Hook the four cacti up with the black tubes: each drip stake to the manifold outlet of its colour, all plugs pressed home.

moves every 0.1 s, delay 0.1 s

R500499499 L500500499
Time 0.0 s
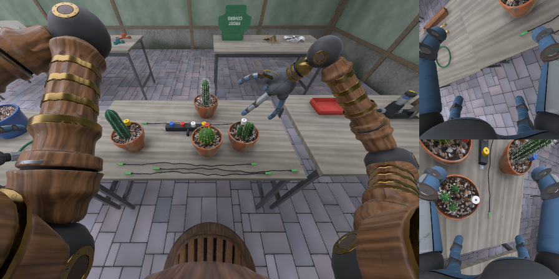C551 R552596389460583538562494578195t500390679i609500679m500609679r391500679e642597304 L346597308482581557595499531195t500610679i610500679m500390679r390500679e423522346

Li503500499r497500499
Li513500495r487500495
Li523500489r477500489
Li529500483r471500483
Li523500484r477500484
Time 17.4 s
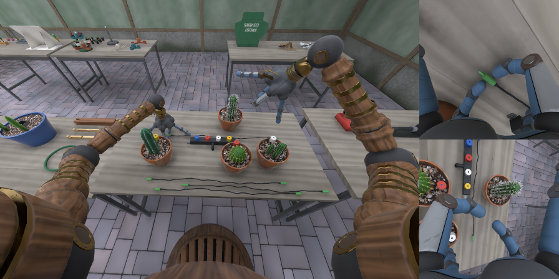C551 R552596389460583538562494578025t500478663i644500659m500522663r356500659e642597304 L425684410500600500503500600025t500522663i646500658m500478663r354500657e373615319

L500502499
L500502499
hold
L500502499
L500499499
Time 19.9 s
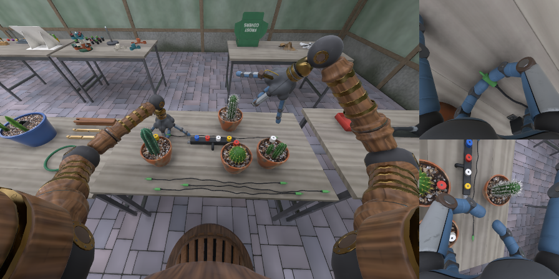C551 R552596389460583538562494578025t500478663i644500659m500522663r356500659e642597304 L425684410500600500503500600008t500513662i637500665m500486661r357500660e373615319

L500497499
L500491499500498499500i492500505r508500506
L501484499500496499500i492500505r508500506
L505474499502490500500i493500504r508500505
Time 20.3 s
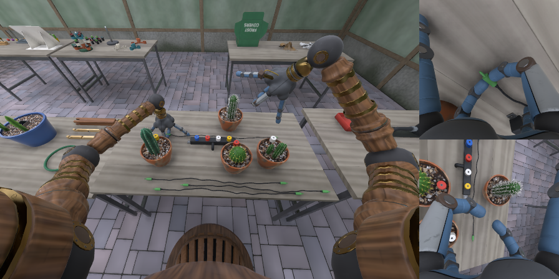C551 R552596389460583538562494578025t500478663i644500659m500522663r356500659e642597304 L425682410500600500501500600008t500513662i630500670m500486661r364500665e372614319

L512466499505483500500i492500504r508500505
L522463498508479498500i493500504r508500505
L531464498511477497500i494500503r508500505
L536468498512477496500i495500503r508500504
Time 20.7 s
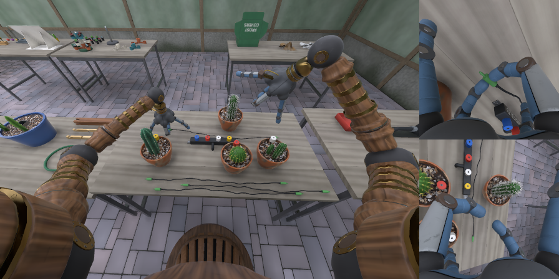C551 R552596389460583538562494578025t500478663i644500659m500522663r356500659e642597304 L432668410501599510474491596008t500513661i622500675m500486661r373500671e372615318

L539471496512478495500r508500504
L541473495511477493500i497500501r507500504
L541475495508476492500e520509509
L541475495501476492500e527501519
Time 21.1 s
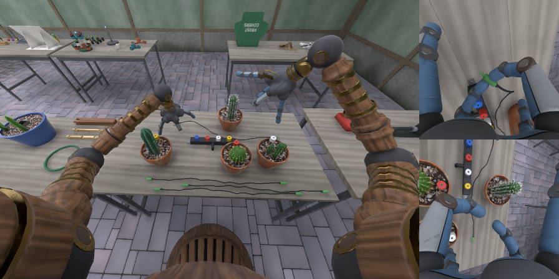C551 R552596389460583538562494578025t500478663i644500659m500522663r356500659e642597304 L449655409503596528441479578008t500513661i617500677m500486661r381500676e378620320

L543475495495475493500e529483531
L543476496489475495500e526462539
L539477495484475496500e526450541
L531484490484473497500e521451533
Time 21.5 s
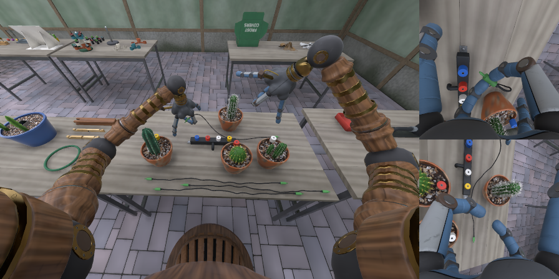C551 R552596389460583538562494578025t500478663i644500659m500522663r356500659e642597304 L467645407502598519415492551008t500513661i616500677m500486661r383500677e390606335

L522492483487472498500e512459522
L513501476491474499500e500472510
L505510469495477499500e490483501
L500513471497484499500e485487497
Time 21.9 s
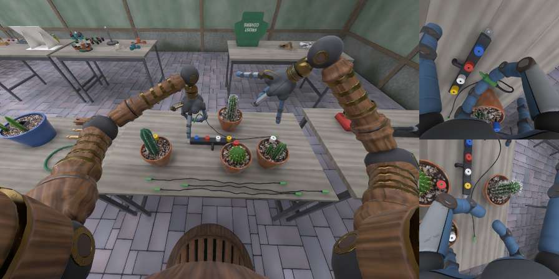C551 R552596389460583538562494578025t500478663i644500659m500522663r356500659e642597303 L476643399499600502401499514008t500513661i616500677m500486661r383500677e390593340

L498510479498492499500e488493496
L498506488
hold
hold
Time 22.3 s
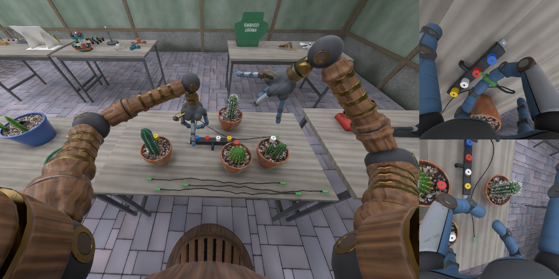C551 R552596389460583538562494578025t500478663i644500659m500522663r356500659e642597304 L476647391500600500400500503008t500513661i616500677m500486661r383500677e387591339

hold
hold
hold
hold
L498500499
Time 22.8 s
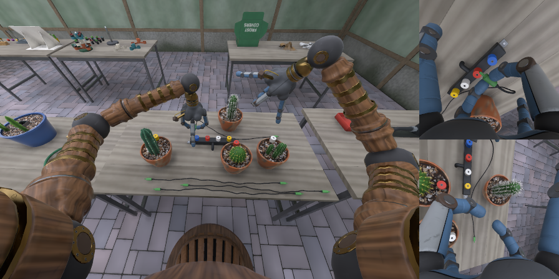C551 R552596389460583538562494578025t500478663i644500659m500522663r356500659e642597304 L476647391500600500400500503008t500513661i616500677m500486661r383500677e387591339

hold
hold
L500506494
L500516490
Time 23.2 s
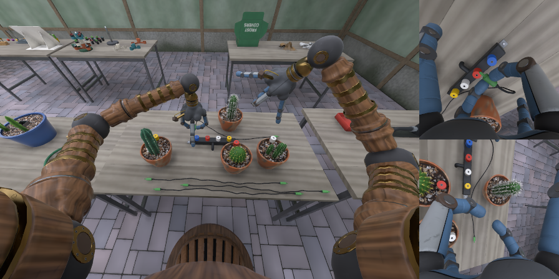C551 R552596389460583538562494578025t500478663i644500659m500522663r356500659e642597303 L476648390500600500400500503008t500513661i616500677m500486661r383500677e386592338

L499529490
L499538494e500520493
L499536497e501517494
L499529498e502514496
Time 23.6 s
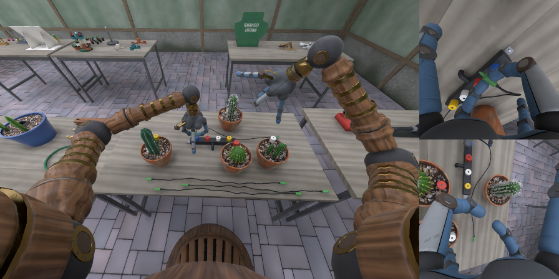C551 R552596389460583538562494578025t500478663i644500659m500522663r356500659e642597304 L476663388500600500400500503008t500513661i616500677m500486661r383500677e386600335

L500520498
L500517496
L498501502500500500500
hold
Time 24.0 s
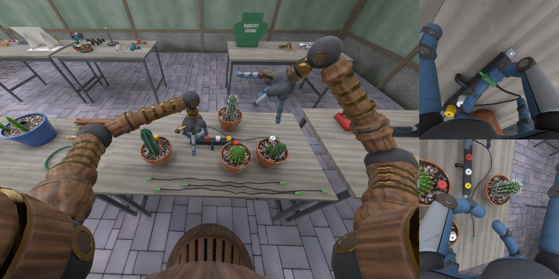C551 R552596389460583538562494578025t500478663i644500659m500522663r356500659e641597305 L475665390500600501400500503008t500513661i616500677m500486661r383500677e385601336

R498498500
hold
R499498499
L499500499500500500500
Le500492503
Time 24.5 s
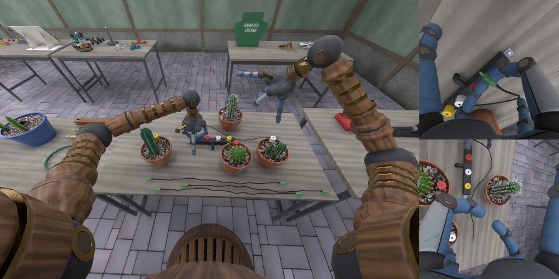C551 R552595389460583538562494578025t500478663i644500659m500522663r356500659e642597304 L475665390499600501400499503008t500513661i616500677m500486661r383500677e386601336

Le499485505
Le499484505
hold
hold
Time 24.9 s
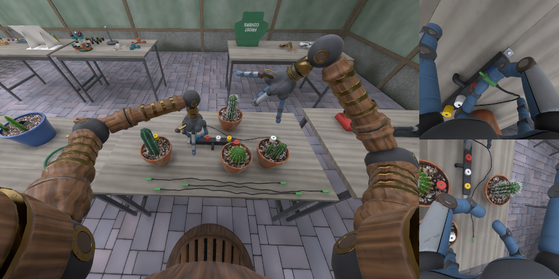C551 R552595389460583538562494578025t500478663i644500659m500522663r356500659e642597304 L475665389499600501400499503008t500513661i616500677m500486661r383500677e385595336

L499499499
hold
hold
Le501486505
Le499472508
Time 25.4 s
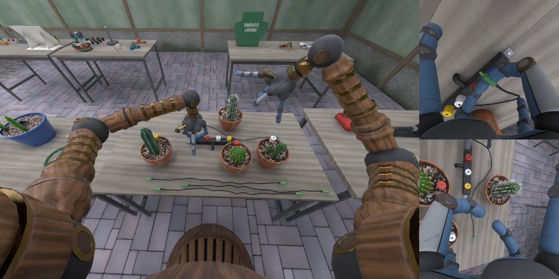C551 R552595389460583538562494578025t500478663i644500659m500522663r356500659e642597304 L475665389500600501400499503008t500513661i616500677m500486661r383500677e385593337

Le499468508
Le502469508
Le502468507
L499499499e505471507
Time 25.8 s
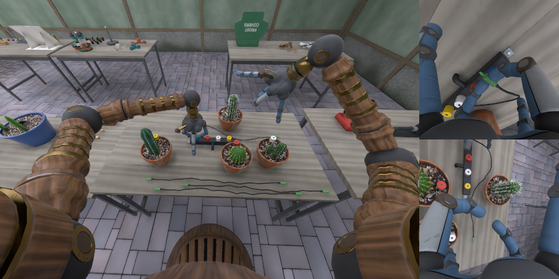C551 R552595389460583538562494578025t500478663i644500659m500522663r356500659e642597304 L475665389499600501400499503008t500513661i616500677m500486661r383500677e384578340

Le505470506
Le507471506
Le509471506
Le510470505
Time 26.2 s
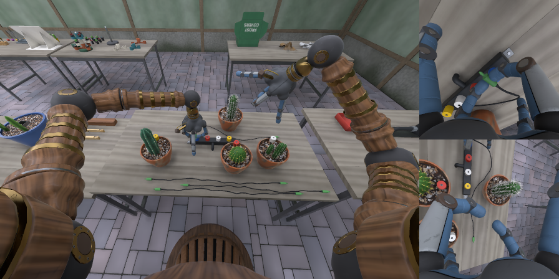C551 R552595389460583538562494578025t500478663i644500659m500522663r356500659e642597304 L475665389499600501400499503008t500513661i616500677m500486661r383500677e386565343

Le512470505
Le512472504
Le514474504
Le516475504
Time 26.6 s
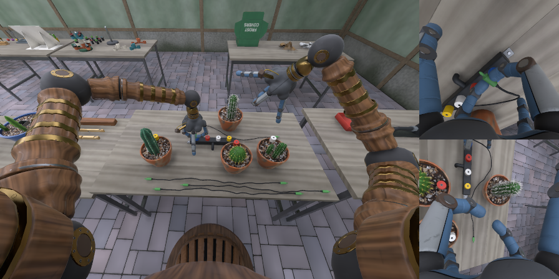C551 R552595389460583538562494578025t500478663i644500659m500522663r356500659e642597304 L475665389499600501400499502008t500513661i616500677m500486661r383500677e391551344

Le514480503
hold
hold
hold
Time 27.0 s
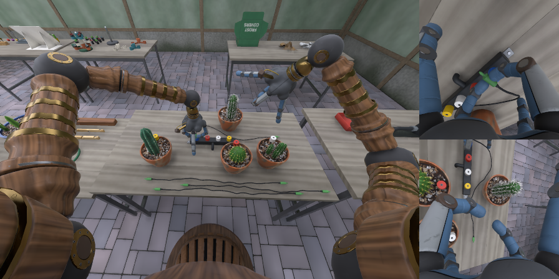C551 R552595389460583538562494578025t500478663i644500659m500522663r356500659e642597304 L475665389499600501400499503008t500513661i616500677m500486661r383500677e394545344

L500502496
L501506494499501499500
L501509495
L500510497e504508503
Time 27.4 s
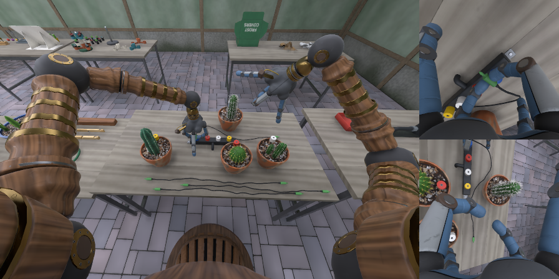C551 R552595389460583538562494578025t500478663i644500659m500522663r356500659e642597304 L476667388500600500400500503008t500513661i616500677m500486661r383500677e394547345

L500510497
L499508498
L499508499
L499508500
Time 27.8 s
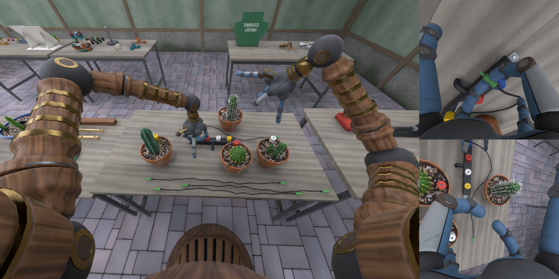C551 R552595389460583538562494578025t500478663i644500659m500522663r356500659e642597304 L476671387500600500400500504008t500513661i616500677m500486661r383500677e395549345

L499507501
L498504503
L498502502
hold
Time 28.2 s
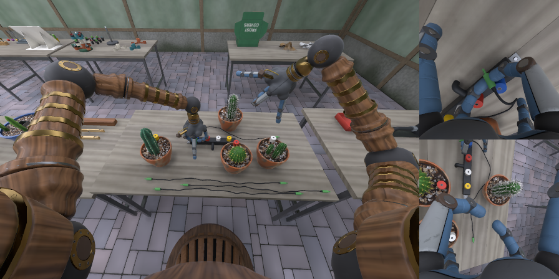C551 R552595389460583538562494578025t500478663i644500659m500522663r356500659e642597304 L476673388500600500400500504008t500514662i616500677m501486661r383500677e395551346

hold
hold
hold
hold
hold
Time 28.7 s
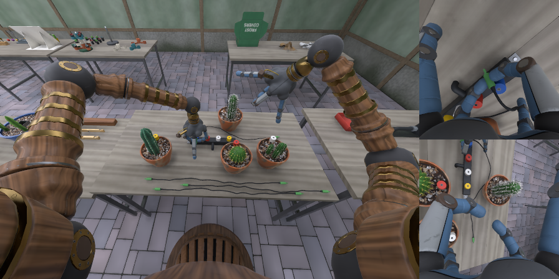C551 R552595389460583538562494578025t500478663i644500659m500522663r356500659e642597304 L476673388500600500400500504008t500514662i616500677m501486661r383500677e395551346

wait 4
L499500501
hold
L499501501
hold
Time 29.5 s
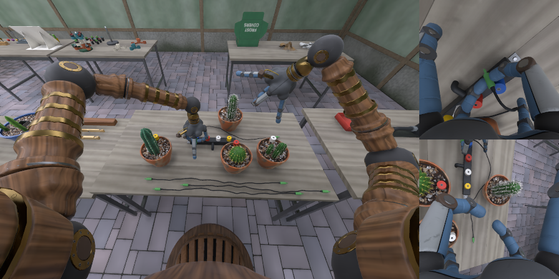C551 R552595389460583538562494578025t500478663i644500659m500522663r356500659e642597304 L476673388500600500400500504008t500514662i616500677m502486661r383500677e395551346

hold
hold
hold
hold
